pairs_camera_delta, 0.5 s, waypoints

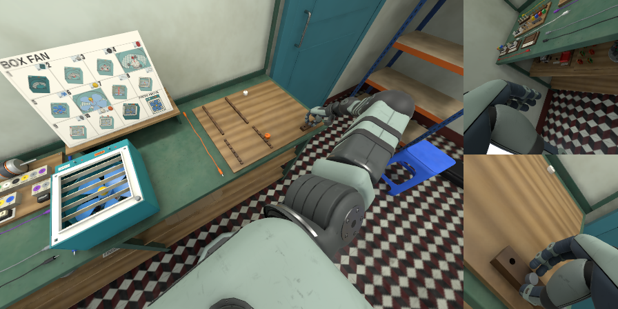R 403 -162 815, 0 53 85, -52 -73 45, 21, tips 13 23 105, 20 56 105, 6 57 105, -8 34 56. L -526 548 206, 0 54 84, 100 3 -2, 81, tips 13 10 103, 18 -89 104, 3 -89 105, -11 -90 102. Base. Head -37 57. Camera 639, 0 -54 -84

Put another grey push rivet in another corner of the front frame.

R: position x=+2 y=+0 z=+0 grip=-17 thumb thumb_x=+0 thumb_y=+7 thumb_z=+0 index index_x=+0 index_y=-9 index_z=+0 middle middle_x=+0 middle_y=-8 middle_z=+0 ring ring_x=+0 ring_y=+0 ring_z=+1 | L: position x=+0 y=+0 z=+0 rotation rx=+0.0 ry=+0.1 rz=+0.0 | base forward=+0 left=+0 turn_left=+0.0
